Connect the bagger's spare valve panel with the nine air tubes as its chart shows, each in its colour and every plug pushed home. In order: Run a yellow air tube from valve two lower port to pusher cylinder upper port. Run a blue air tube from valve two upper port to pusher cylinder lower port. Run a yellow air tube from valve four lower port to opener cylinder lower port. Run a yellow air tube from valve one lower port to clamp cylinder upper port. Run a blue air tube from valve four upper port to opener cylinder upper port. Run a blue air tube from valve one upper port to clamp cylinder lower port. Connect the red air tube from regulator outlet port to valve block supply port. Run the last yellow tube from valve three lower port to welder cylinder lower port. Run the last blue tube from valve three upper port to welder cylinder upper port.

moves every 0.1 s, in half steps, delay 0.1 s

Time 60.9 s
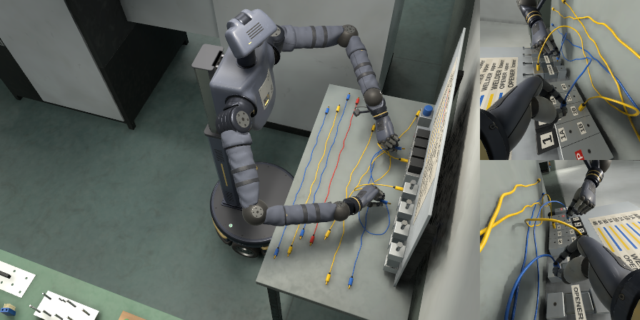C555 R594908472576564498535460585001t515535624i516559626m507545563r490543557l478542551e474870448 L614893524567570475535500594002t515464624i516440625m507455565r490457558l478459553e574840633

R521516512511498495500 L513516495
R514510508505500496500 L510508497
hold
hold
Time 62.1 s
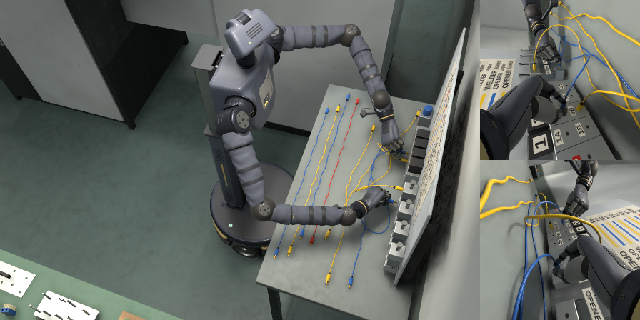C555 R598910474577563506532453582002t515535624i516559626m507545564r490543558l479542552e479873452 L618895522563572470542500591002t515464624i516440625m507455565r490457558l478459553e576833628

R511500495 L511500498
R511500495e514494498 L511500498
R510500497 L510500500
R508500496i502491497 L510500500
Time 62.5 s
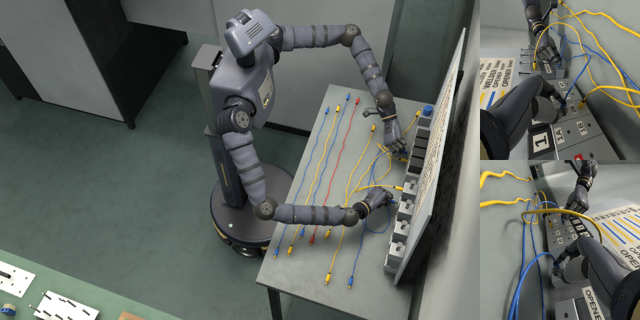C555 R600910473577563506532453582001t516535624i516559626m507545564r490543558l479542552e481872452 L620895522563572470542500591001t516464624i516440625m507455565r490457558l478459553e576834627

R507500497t499509497i502490496 Li501507498
Rt499511497i502488496m500500499r500500499 Lt500492498i501509498m500500499r499500499l500500499
Rt499513496i502488496l500500499 Lt499491497i501510497r499500498
Rt499514495i502487495 Lt499489496i501511496m500500498
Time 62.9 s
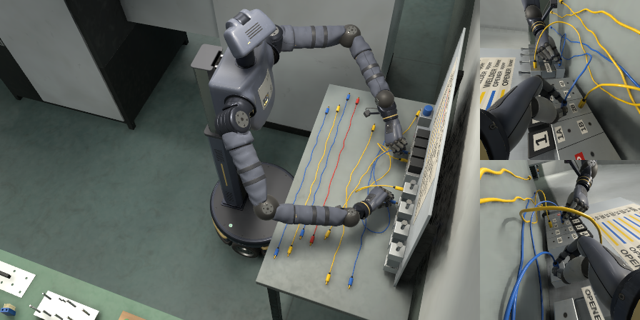C555 R601910473577563506532453582001t516535624i516558626m507545564r490543557l479542552e482872452 L620895522563572470543500590001t517464624i516440626m507455565r490458558l478459552e576834627

Rt500518493i503482493 L506502499t500486495i502515494
Rt501525490i504475489 L507502497t501478491i504522491
R504502498 L510502497t501476490i505524490l501499499
R507502497t501525489i504475488m500500499r499501499 L514502498r500499499
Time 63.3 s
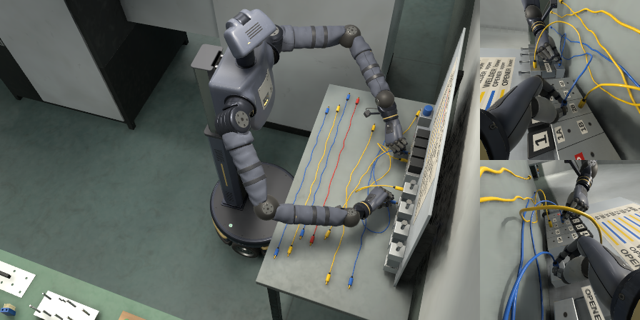C555 R601910472577563506532453582001t516536624i516558625m507545563r490542557l478542551e482872452 L621895521563572470542500591000t517463624i517441625m507455563r489458557l478459552e576834627

R510500497 L514502498
R512500494 L520502497
R515502493 L523504495500500500500
R520502490 L522504496
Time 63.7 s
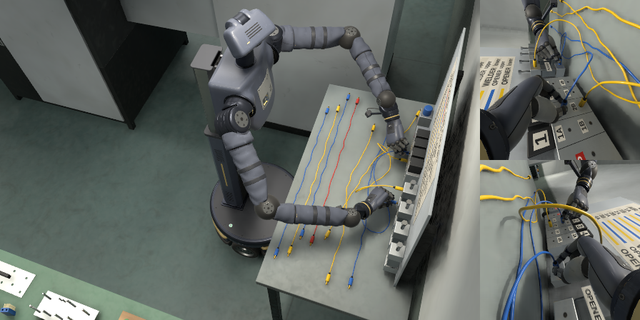C555 R601910472577563506532453582000t517536624i516558625m507545563r489543556l478542551e483872453 L622895521563572470543501590000t518462623i516441625m507455563r490457556l478458551e576836626

R524504487 Lt498478490i505524489
R523504489
Rt497525490 Lt497479491
hold
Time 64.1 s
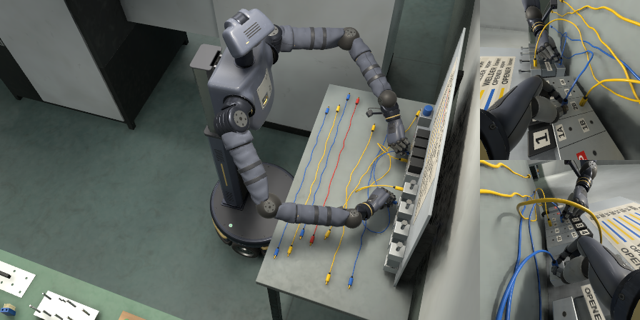C555 R602910471577563506532453582000t519536624i516557625m507545563r489543556l478542551e485872453 L622895521562572470543501590000t519461623i516441625m507455563r490457556l478458551e576837626

R518504496 L517506497
R515504496t496519493i503482493 L516506499t496484494i503519493
R508502499t499507498i501494498 L510502500t499494498i501506498e502486501
R503500502t501500500i500501500 L502500501t500501500i500499500
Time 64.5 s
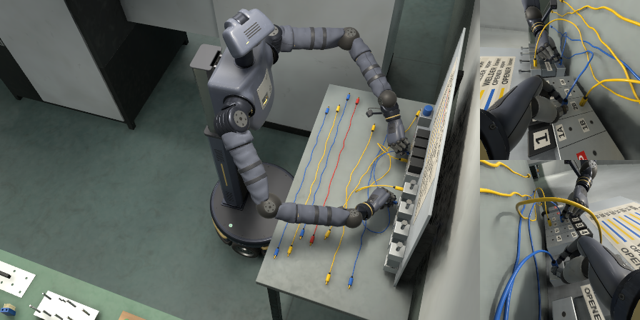C555 R602910472577563506532453582000t518536624i516556625m507545563r489543556l478542551e484872453 L622895521562572470543501590000t519462623i516441625m507455563r490457556l478458551e576835626

R502500504t501498500i500502500 L500500500t501502500i500498500
R500500503t500498499i499504500 L498502499t500503500i500497500
R500502503t500498499 L497504500501496498500i500498500
R499504504 L496506499501492498500
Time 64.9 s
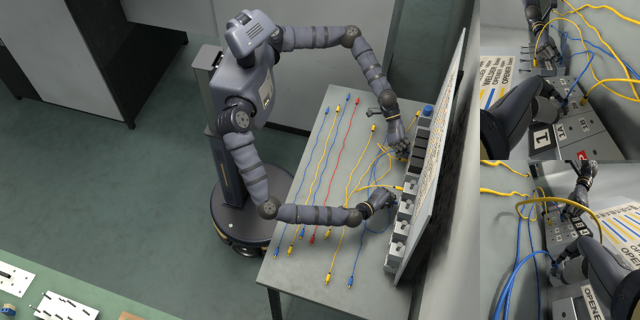C555 R603910472577563506532453582005t519532624i516559625m507545563r489543556l478542551e483872453 L622895521563572470542500591003t519465624i516438625m507455563r490457556l478458551e576833626

R499506504500500497500i500501500 L494506498500492497500
R499506504500502497500 L494508498498492499500t500501500m500500501r500500501e501498496
R500504503 L497504498t500501500i500501500l500500501e501500496
Lt500501500e501500496
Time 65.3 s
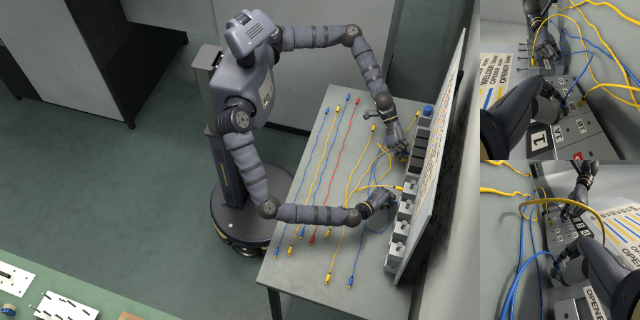C555 R603911473578562505533453582007t519531624i516561625m507545563r489543556l478542551e483874454 L621897521566571474537500593005t519466624i516437625m507455563r490457556l478458551e577831625

hold
hold
Rt500501500
hold
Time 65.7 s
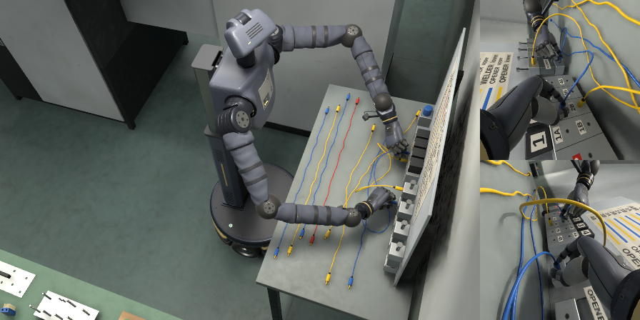C555 R603911473578562505533453582007t519531624i516561625m507545563r489543556l478542551e483874454 L621897521565571474537500593006t519467624i516437625m507456564r490457557l478458552e577831624

Rt496503501i500497501m499499512r501497510l501497509 Lt496502500i500505500m499501511r500503509l501503508
R497500500 L499500502
Rt496499500i500496500 Li501505500
R498500499i501494500 Lt499502501i501504500
Rt500508498i501493498 Lt501489497i502512495m500500499r500500499l500500499
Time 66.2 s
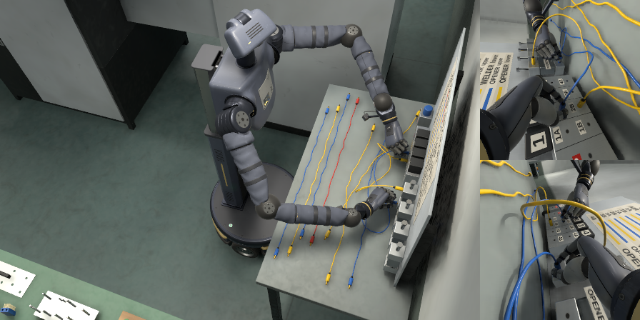C555 R602911473578562505533453582005t515531625i516558626m506544574r490540566l479539560e483874454 L621897521566571474537500593005t515469624i516441626m506457574r490460566l479461560e577831625

Rt502522493i503481492m500500497r500500498l500501498 Lt502476492i504523489m500500497r500500497l501500497
Rt503528490i505476488r500500497l501500497 L503500500t503470487i505528484
Ri505475488l501500497 L506498502t504470486i506529484m500500497r500500497l501499497
Rt503527490i505475488m500500497r500500497l501500497 L509496501t504469486i506530484m500500497r500500497
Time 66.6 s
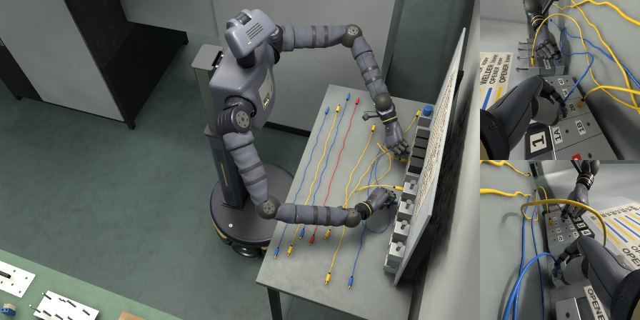C555 R602911472578562505533453582001t515534624i516556625m506544572r491540564l479539558e483874454 L621897521565571474537500593001t515466623i517445624m506456572r490460563l479461557e577831624

R502498497t503527489i505474487r500500497 L513498499i506531483m500500497l500500498
R506498495m500500497l500500497 L518498498m500500497r500500497l500500498
R510500493t503528488i505473486m501500497r499500497 L525498496m500500497l500500498
R516500492t503530487i505471485l500500498 L525498496500498497500i506531483m500500497r500499497l500499498
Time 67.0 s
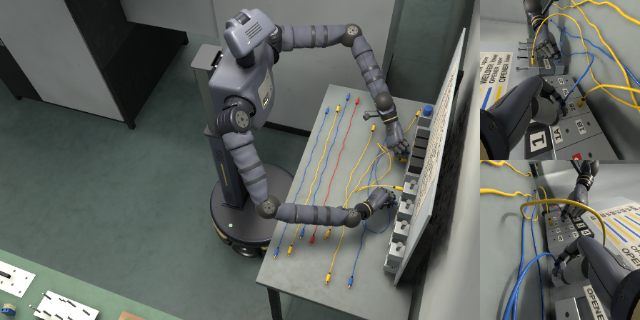C555 R602911472578562505532453582001t516534624i517556626m506544569r491540561l479539555e484874454 L622897520565571474537500593001t516466623i517444625m506456568r490460560l479460554e577829622

R520500490t503532485i506468482m500500497r500501497l500501498
R521500488t503534484i506467481m500500497 Lt502470486m500500497r500499498l500499498
Rm500500497r500501498 L520500502
Ri506468482m500500497r499501499l500501499
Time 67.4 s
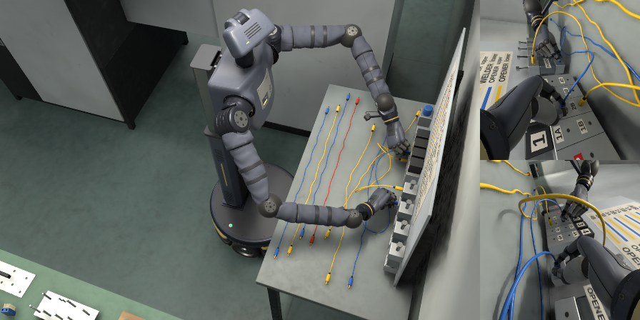C555 R604911472578563506532453582001t517535624i517556625m506544565r490541557l479540552e485873455 L623896520565571474537500593000t517465623i517444625m506456565r490459557l478459552e577829622

R514500490 Lt501471487m500499498r500499499l500499499
hold
R512500494t500518494i502483493 L516500502t500485495i502517493m500500499
R506500499t499500500i500499500m500500501 L506500502t501500500i500501500m500501501r500501501l500501501
